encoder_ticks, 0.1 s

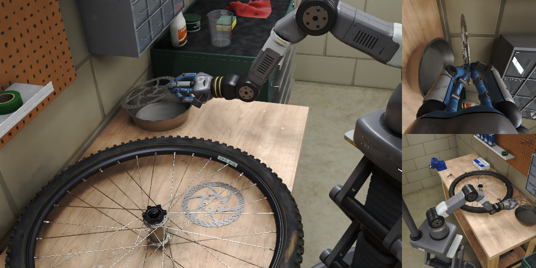R joints 47 59 92 -1 -52 46, 455 -469 162, 68 -72 -15, -44 -56 70, 0, tips 0 -5 123, 8 0 123, 0 8 123, -6 0 122. Torso joints 313. Camera 868 567 791, -35 -73 -58, -88 46 -6
2587,2716,3097,2039,1453,2566,0,0,-5,123,8,0,123,0,8,123,-6,0,122,313

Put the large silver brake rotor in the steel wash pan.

2636,2726,3066,2042,1521,2562,0,0,9,114,-13,0,109,1,-14,108,11,0,111,313
